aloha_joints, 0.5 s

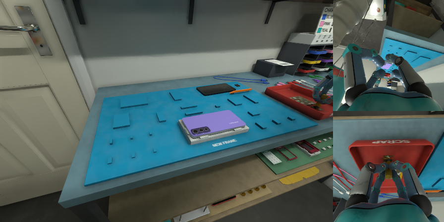R joints 20 110 -72 89 128 -34 -64, 253 -697 38, 15 -1 -99, 83 55 12, 7, tips 0 -10 122, 10 0 122, 0 11 122, -11 0 123. L joints 66 59 -61 124 -86 70 125, 355 125 159, -7 -41 -91, 63 68 -36, 6, tips 0 0 123, 19 0 91, 0 -19 91, -19 0 91. Torso joints 430. Base. Head -27 35. Camera 154 -38 260, 73 -37 -57, -45 -89 0
[1.155, 1.024, -1.070, 2.160, -1.502, 1.226, 2.184, 0.05, 0.000, 0.000, 0.123, 0.019, 0.000, 0.091, 0.000, -0.019, 0.091, -0.019, 0.000, 0.091, 0.350, 1.916, -1.248, 1.545, 2.229, -0.596, -1.114, 0.06, 0.000, -0.010, 0.122, 0.010, 0.000, 0.122, 0.000, 0.011, 0.122, -0.011, 0.000, 0.123, 0.430, 0.000, 0.000, 0.000, -0.472, 0.611]

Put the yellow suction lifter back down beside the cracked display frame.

[1.162, 1.016, -1.071, 2.155, -1.501, 1.231, 2.190, 0.05, 0.000, 0.000, 0.124, 0.020, 0.000, 0.092, 0.000, -0.019, 0.092, -0.020, 0.000, 0.092, 0.294, 1.957, -1.371, 1.645, 2.746, -0.268, -1.621, 0.00, 0.000, 0.012, 0.107, -0.021, 0.000, 0.097, 0.000, -0.021, 0.097, 0.022, 0.001, 0.098, 0.430, 0.000, 0.000, 0.000, -0.471, 0.612]
